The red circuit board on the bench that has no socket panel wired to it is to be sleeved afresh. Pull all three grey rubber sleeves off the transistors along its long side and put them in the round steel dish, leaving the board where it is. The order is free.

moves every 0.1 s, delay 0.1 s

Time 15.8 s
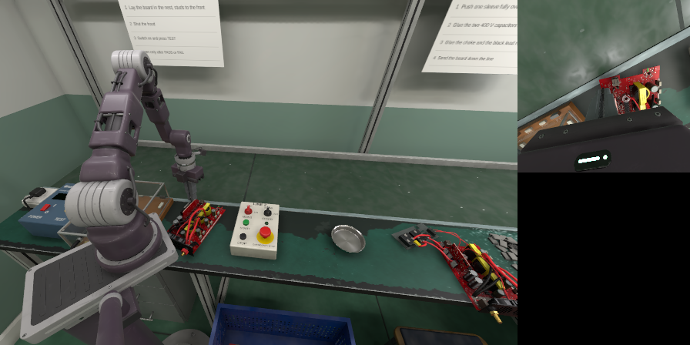C538 R435651403498600498592501461006e423524389

R501498500485500505500
R502499501487500505500
R501498500513500495500
R499497498515500494500
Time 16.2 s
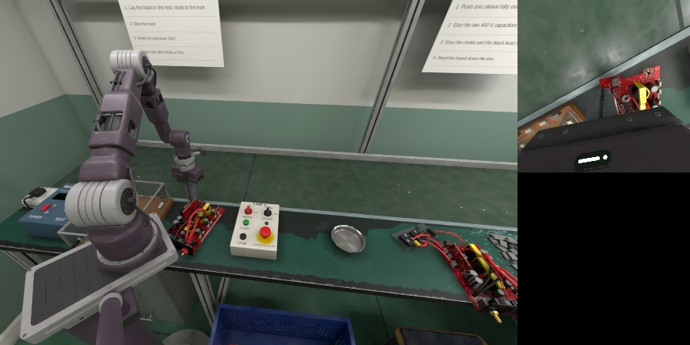C538 R435651403498600496592500461006e423524389

R501497500489499503500
R502498501484500506500
R501498500508500497500
R499498499517500494500
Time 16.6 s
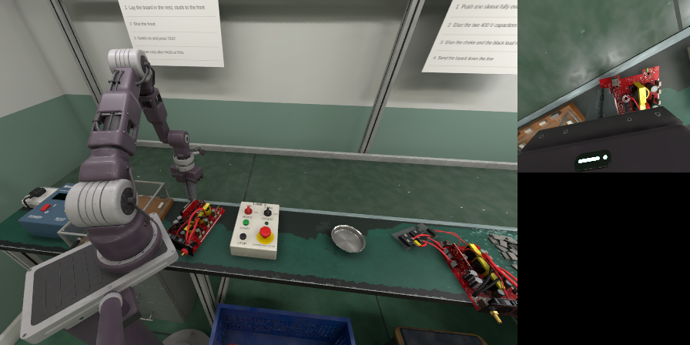C538 R435650403498600494592500460006e424524389

R501498499495499502500
R502498501479500508500
R502495501492500503500
R501495500509500497500
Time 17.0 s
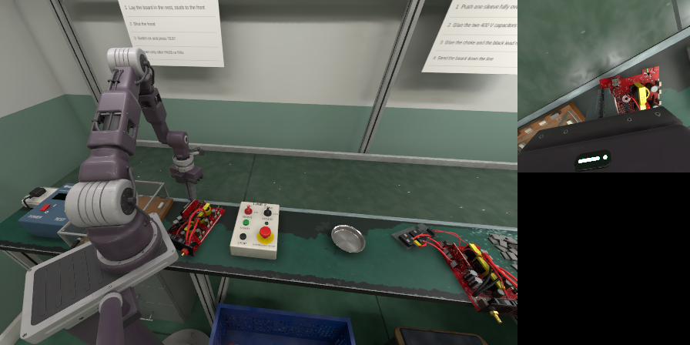C538 R435650403496599489592499461006e427525390

hold
R500498499503500498500
hold
hold
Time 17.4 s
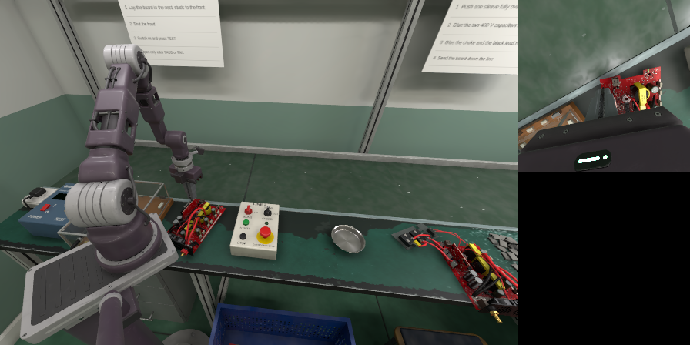C538 R435649403500600500592500460006e424523388

R501500501491500504500
R501500501487499505500
R500499500504500499500
R499499499522500492500
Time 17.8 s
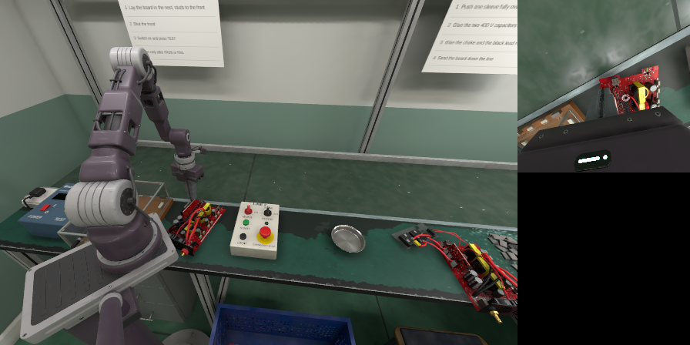C538 R435649403496599489592499461006e426524389

R500498499508500496500
R501499501485500505500
R502500501492500503500
R500499499515500494500
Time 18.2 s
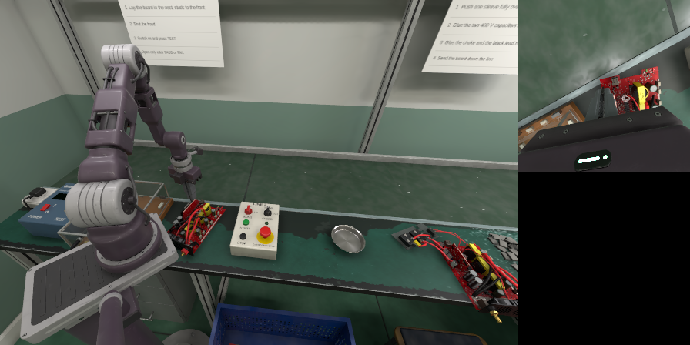C538 R435649403497600493592500461006e426524389

R500499499509500497500
R501499501485500506500e518508507
R503498502483500506500e522506506
R501496500500500500500e498496497
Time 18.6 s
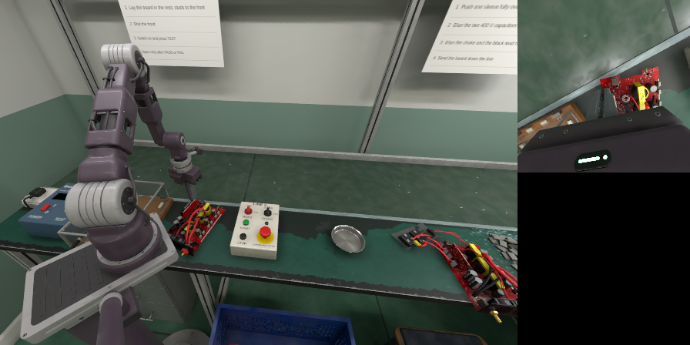C538 R435649403497600493592500461006e427524390

R500496499510500496500e487491493
hold
hold
hold
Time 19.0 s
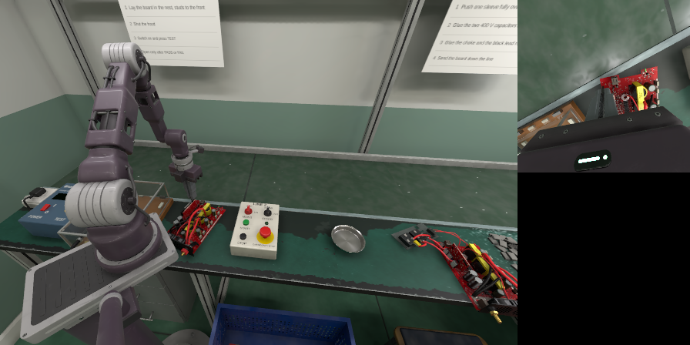C538 R435648403500600500592500461006e424522388

R501489500
R504477499
R516469496500501500500
R529467492501503499500
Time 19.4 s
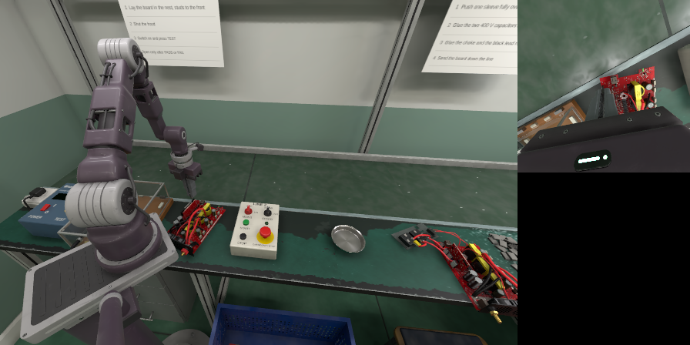C538 R437642403500600500592500461006e425516383

R542471489501506499500
R551478487501508498500
R556485486501509498500
R558488485501510497500
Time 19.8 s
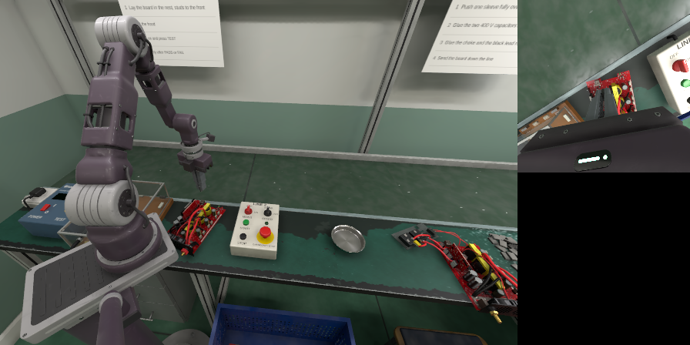C538 R451632399501600502589500455006e434509377

R558491485501511497500
R558493485502511497500
R559495485502512496500
R559496485502512496500
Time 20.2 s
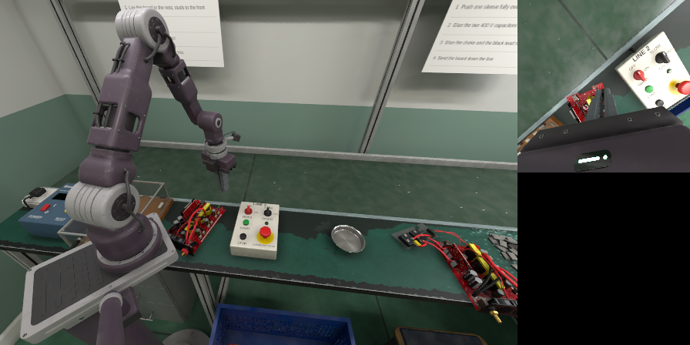C538 R476628393504600504581499441006e451507371

R559497485502513496500
R559498485502513497500
R559499485502513496500
R559499485502513496500
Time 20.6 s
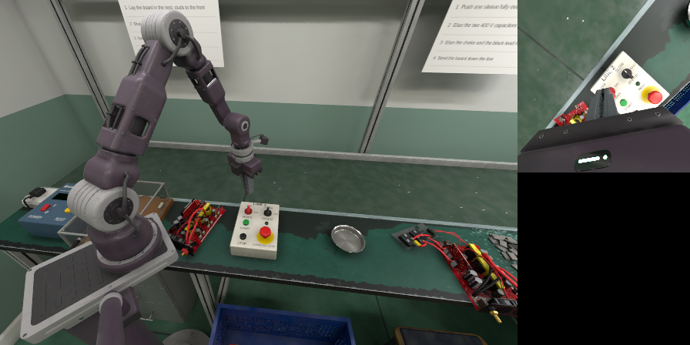C538 R499627386509599505569498427006e464509367

R559499485503513496500
R560500485503513496500
R559501485502512496500
R559502485502512497500
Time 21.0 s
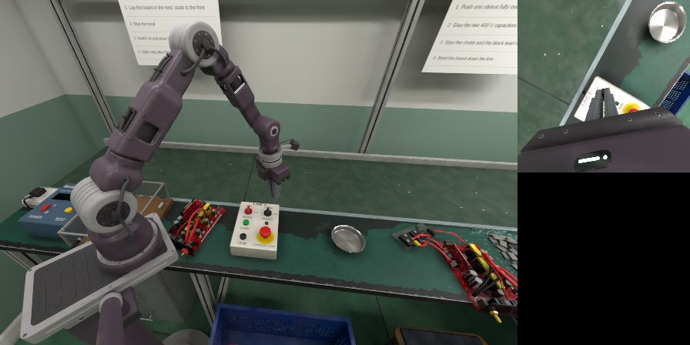C538 R523627380514599507555498416006e476514363

R560503485502512497500
R559504485503512497500
R558505486502511496500
R558506486502510496500
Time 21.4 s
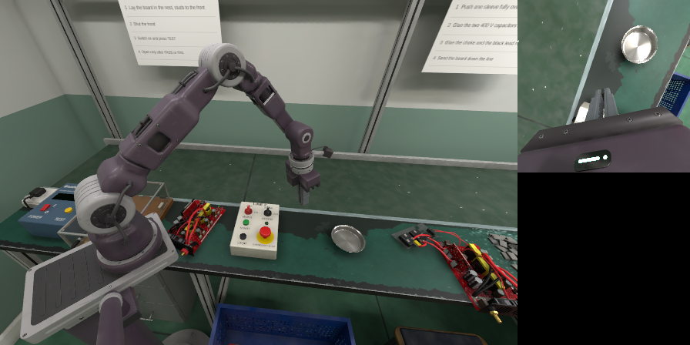C538 R546628374518598507541499409006e489523358

R558508486502510497500
R557511486502509497500
R552515487501506497500
R545518489501504498500
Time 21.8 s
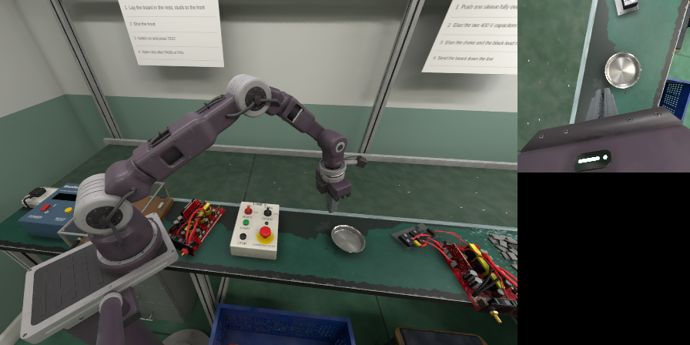C538 R568631368522597506529499404006e501539353

R532520493
R521520496
R510516499
R504511501
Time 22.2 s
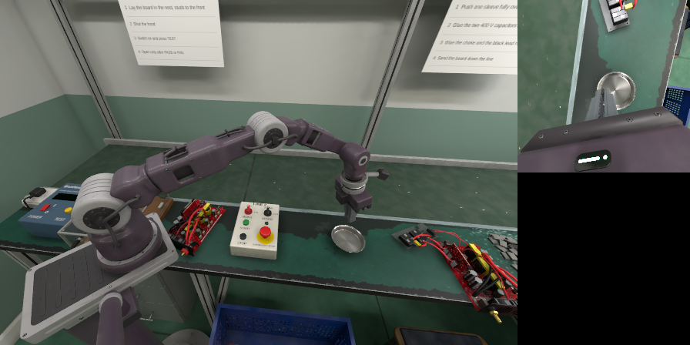C538 R580639365523597506526500403006e507553350

R501506501
hold
hold
hold
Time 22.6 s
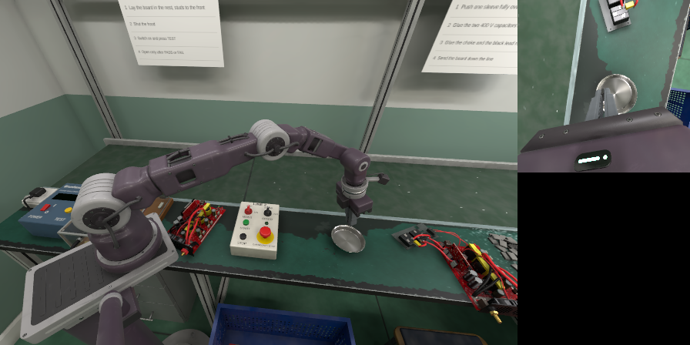C538 R580641365523597506526500404006e507554350

R501506500
R501513499
R502520498500501499500
R502523497
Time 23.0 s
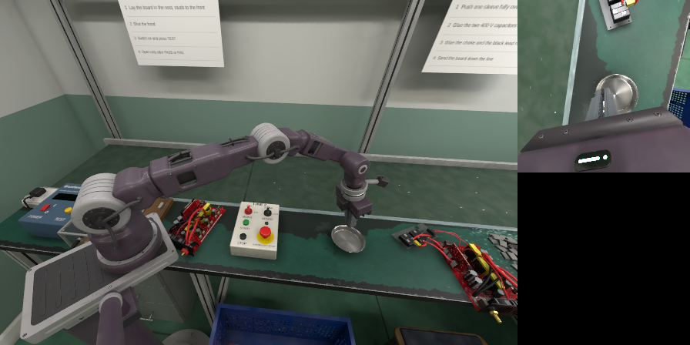C538 R581645364523597506526500403006e508558350

R502520497
R501517497
R501511498501500500500
R501507499
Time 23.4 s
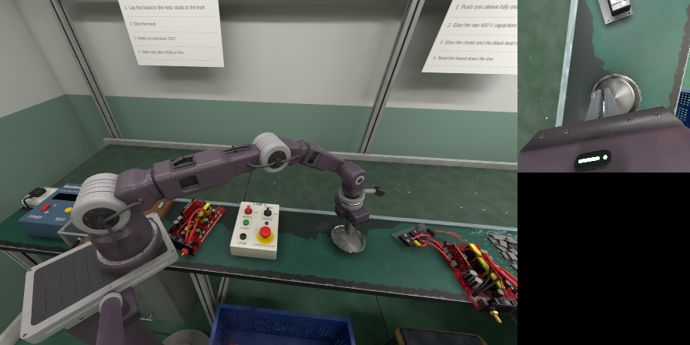C538 R581652363524597506525500403006e509563350

hold
R500501500
hold
hold
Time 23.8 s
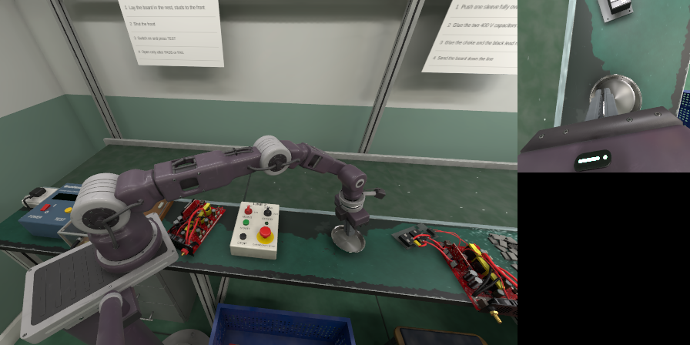C538 R582653363524597507526500403006e509564349

R500501500499500500510
R500501500499500500507
hold
hold
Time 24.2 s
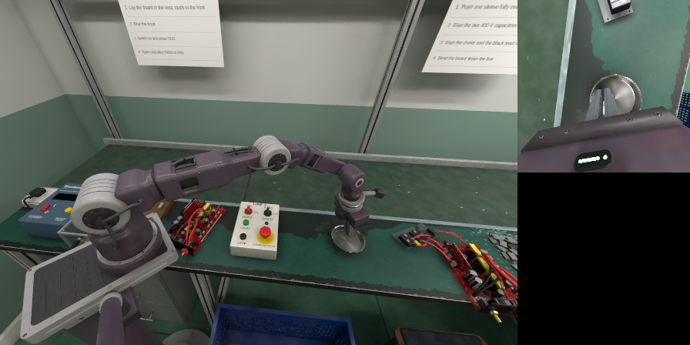C538 R582653363524597506526500403006e509564350

hold
hold
hold
hold
R499488500
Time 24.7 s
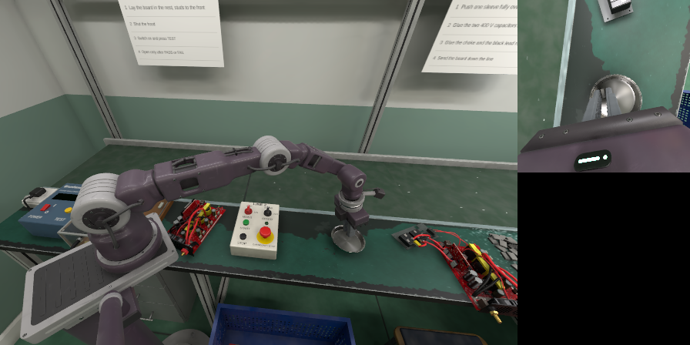C538 R582653363524597506526500403013e509564350

R497476500
R492465502500499500500
R484461503500498501500
R469465507499496502500
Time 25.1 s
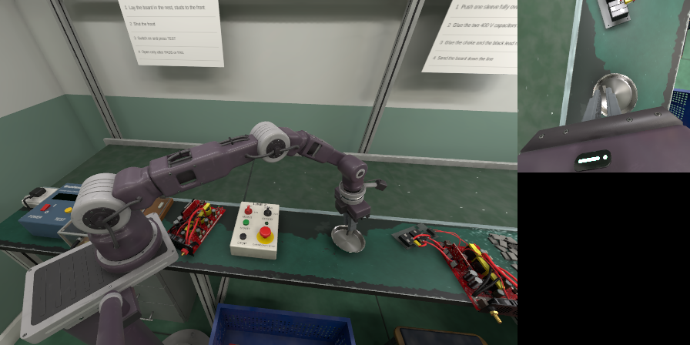C538 R579643364524597506526500404013e508556350

R456472510499494502500
R446481513498492503500
R444487513498491503500
R443491514498490503500
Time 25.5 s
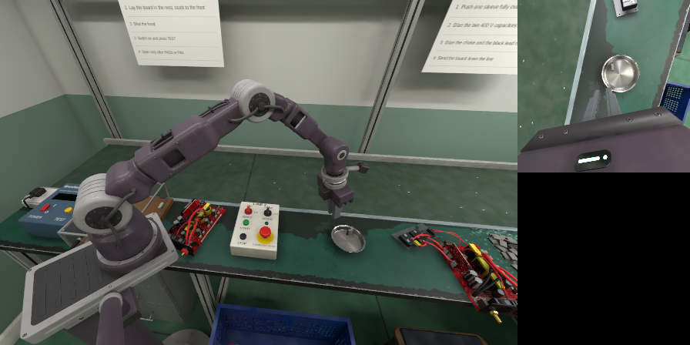C538 R560633368522597507536499407013e496530355

R442493513498489503500
R442495513497488504500
R441497513497488504500
R441498514497488504500
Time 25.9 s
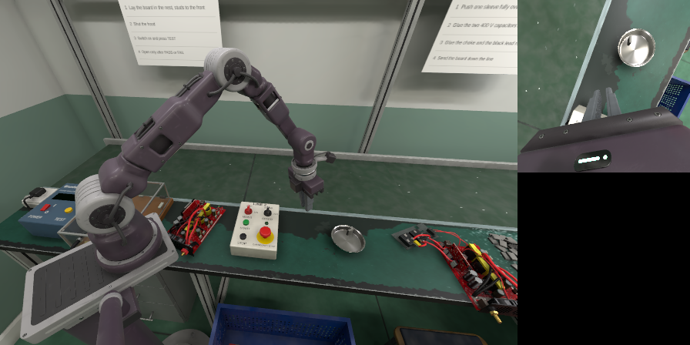C538 R537630374517598507550497413013e484519359

R442498514497488504500
R441499514497488504500
R442500513498487504500
R441500513498487504500
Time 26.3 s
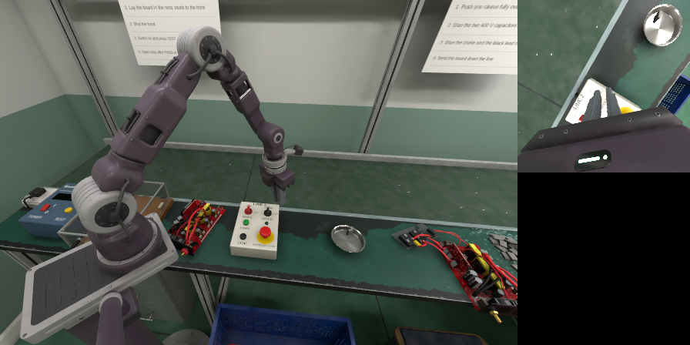C538 R514629379513599506564497423013e472512364

R442500513498487504500
R441501514497487504500
R442502514497488504500
R442502514497488504500
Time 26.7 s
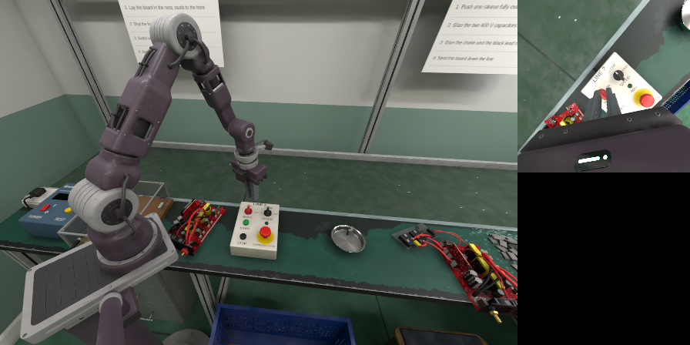C538 R492629384508600505576497435013e460508369

R442503513498488504500
R442504513498489503500
R442504513498489503500
R442505513498490503500
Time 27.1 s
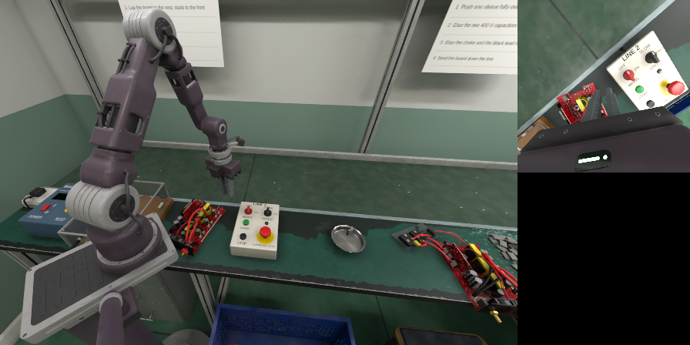C538 R469631390504600503585498448013e446507373

R443506513498490503500
R443509513498491503500
R444512513498492503500
R449515512499495502500
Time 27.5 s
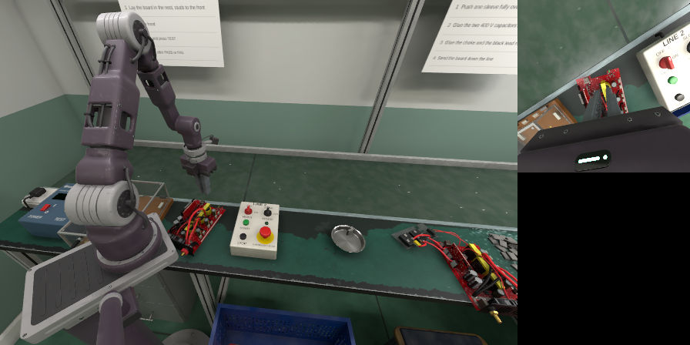C538 R450633394501600501591499458013e435508376

R457518510500497502500
R469520507
R482520504
R491516503
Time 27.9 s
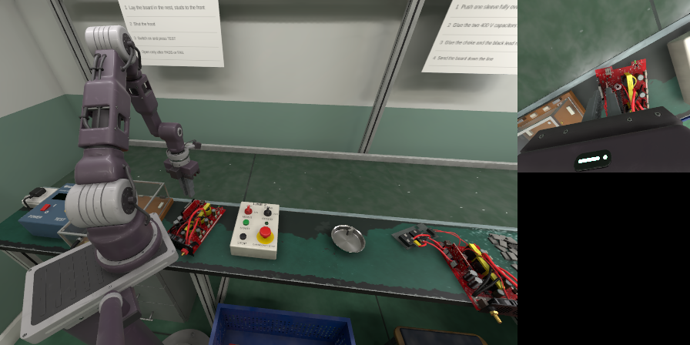C538 R434641398500600500592500461013e422516383

R497511502
hold
hold
R500500500
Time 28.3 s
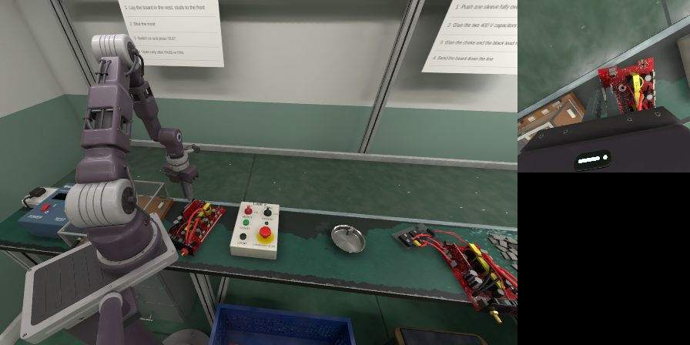C538 R433644398499600500592501461013e422518385

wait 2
R500503501
R500506501500501499500
R499507501
R499507501
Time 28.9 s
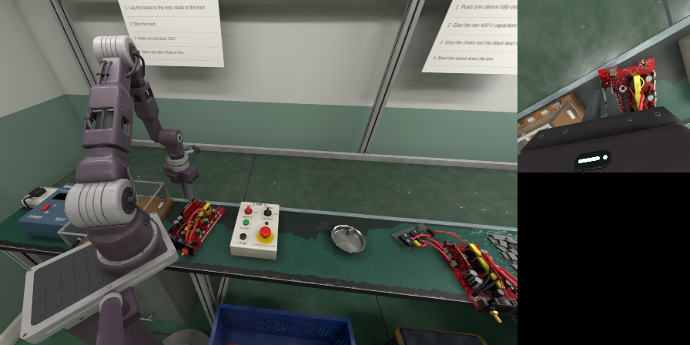C538 R433646398500600500592500460013e421520386

R500511501
R500515501
R500516501
R500516500
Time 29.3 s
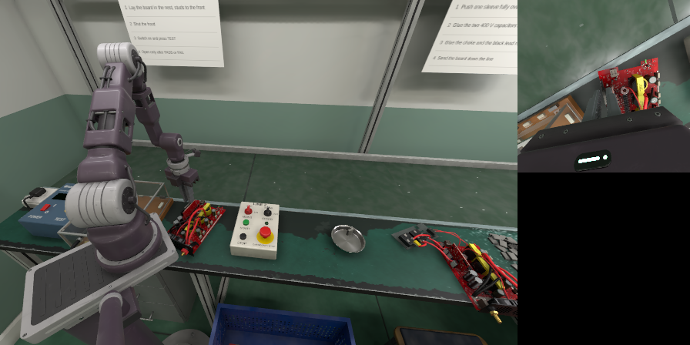C538 R433651399500600500592500460013e422524389

R500514499
R500511499
R500506500
hold
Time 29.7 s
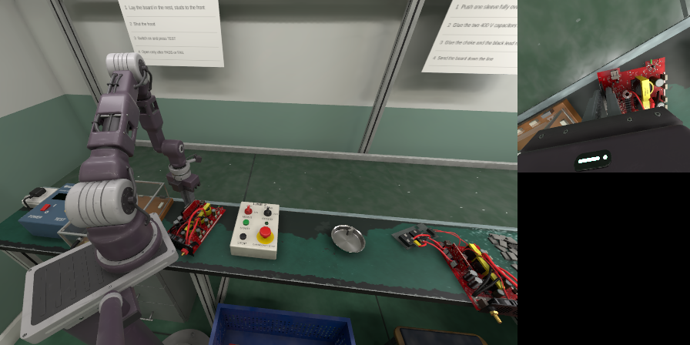C538 R433655398500600500592500460013e422528391

hold
R500500500
hold
R500500500500500500487
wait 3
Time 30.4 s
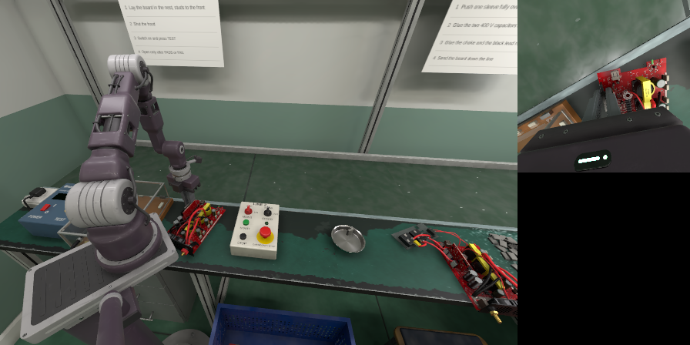C538 R433656399500600500592500460006e422528392

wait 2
R500499500
R500497500
R500496500497501501500
R500497500492501503500
R500498500496500501500
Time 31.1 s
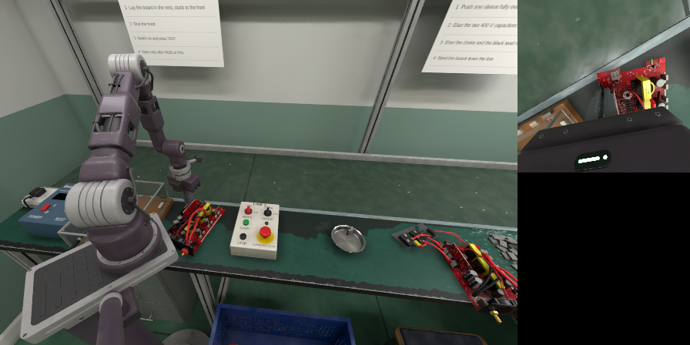C538 R433655399498600496591500460006e424528392

R500498499509500496500
R500498499509500496500
R500499499495500501500
R501499500
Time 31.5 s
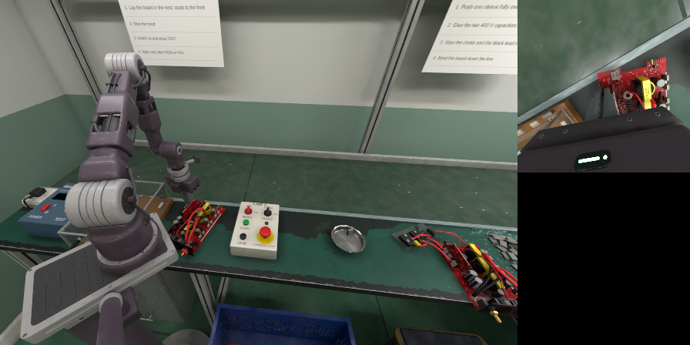C538 R433655399500600500592500460006e422528391

R501498500505500498500
R500497499508500496500
R500498499495500501500
hold
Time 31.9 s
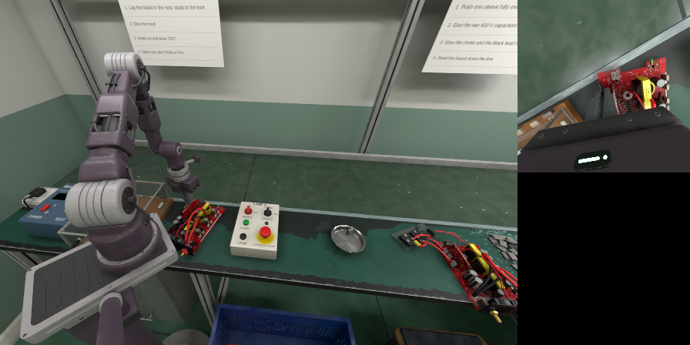C538 R433655399500600500592500460006e422528391

R501499500505500498500
R500498499508500496500
R500498499495500502500
R500499500491500503500
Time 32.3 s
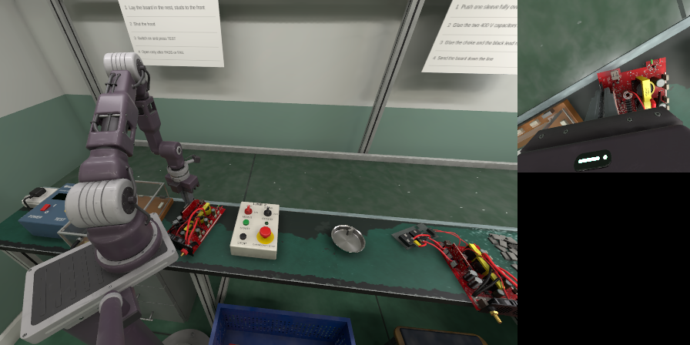C538 R433655398500600500591500460006e422528391

R501498501505500498500
R500498500508500496500
R500499500494500502500
R500500500491500503500
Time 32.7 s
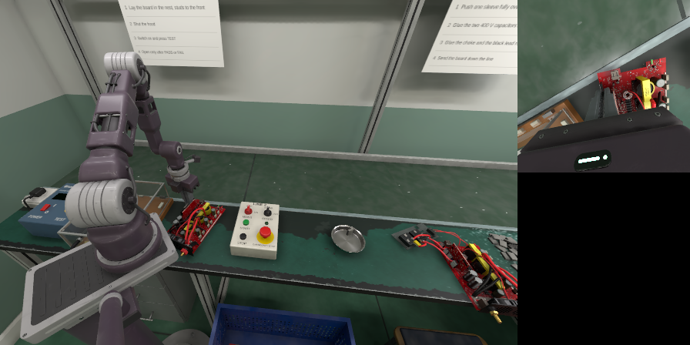C538 R433655399500600500591500460006e422528391

R501498500505500498500
hold
R501498499494500502500
R501499499491500503500
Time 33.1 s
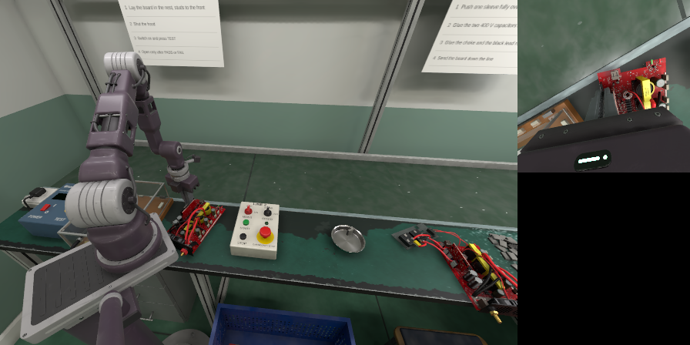C538 R433655399500600500592500460006e422527391

R500498500505500497500
R500498499509500496500
R500499500494500502500
R501499500490500504500
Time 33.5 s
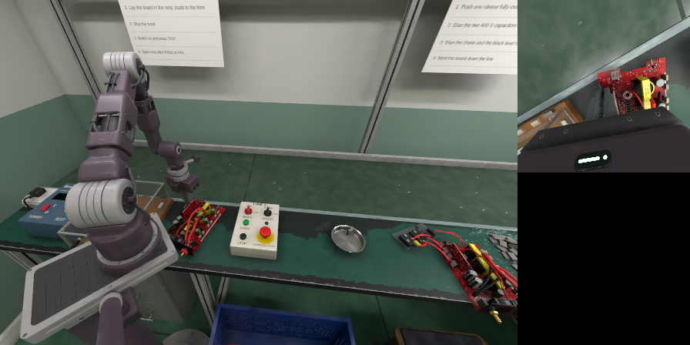C538 R433655398500600500591500460006e422527391

R500498501505500497500
R501497499509500496500
R501499499494500502500
R501500500490500504500
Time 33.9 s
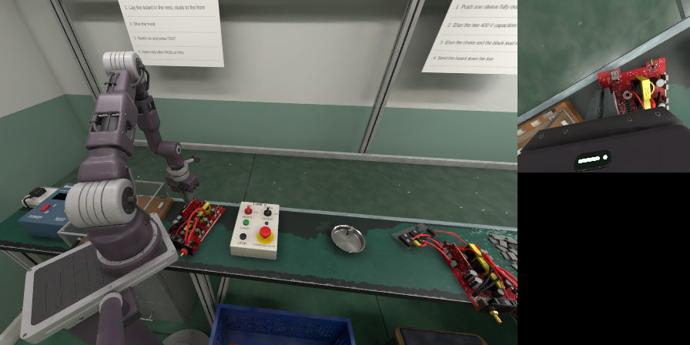C538 R433654399501600504591500460006e421527390

R500498500505500497500
R499497500509499495500
R500498500494499502500
R501500500490500504500
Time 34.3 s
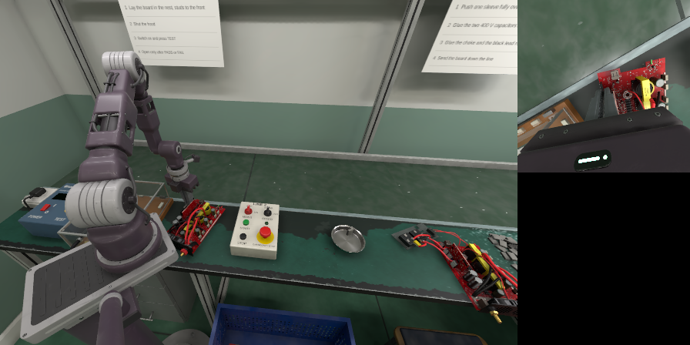C538 R433654399500600500592500460006e422527391

R501498500506500498500
R500497499509500495500
R501499499494500502500
R501500500490500504500
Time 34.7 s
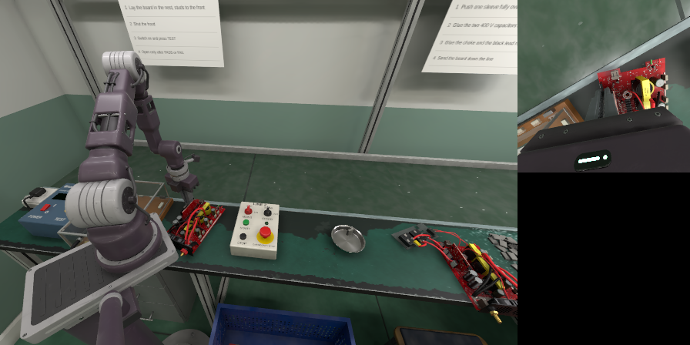C538 R433654399502600503592500460006e421527390

R501498500506500498500
R499497500510500495500
R500498500494500501500
R501500500486500505500
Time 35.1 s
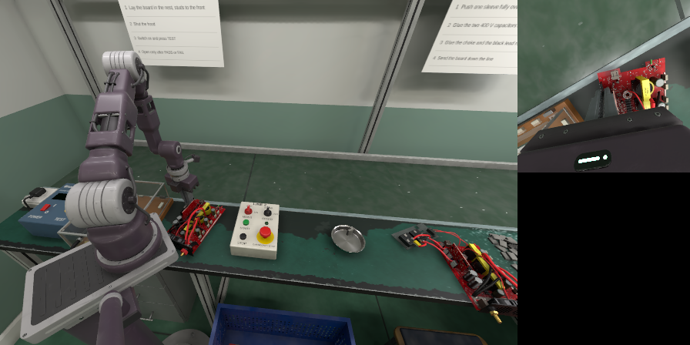C538 R433654399500600500592500460006e421527391

R502499500497500502500
R501498499506500497500
hold
hold
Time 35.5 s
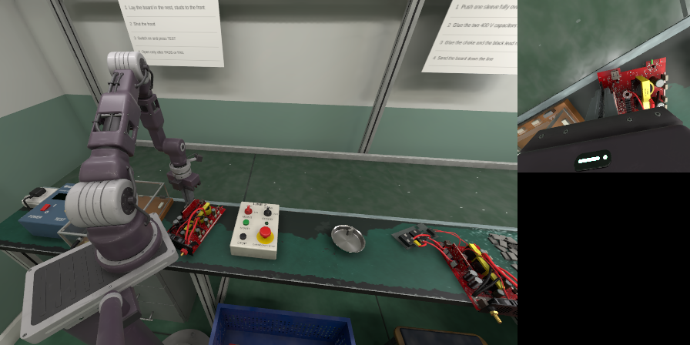C538 R433654399500600500591500459006e422527391

hold
R500500500495500503500
R500499500492500504500
R500499500502500499500
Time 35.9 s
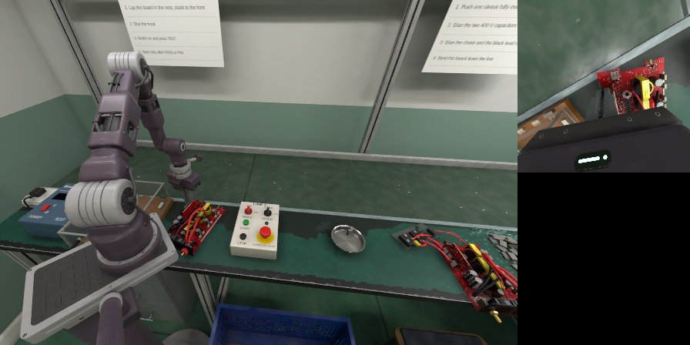C538 R433654399498600496591500459006e423527391

R499497499514499493500
R500498499504499497500
R501499500489500504500
R501499501496500502500
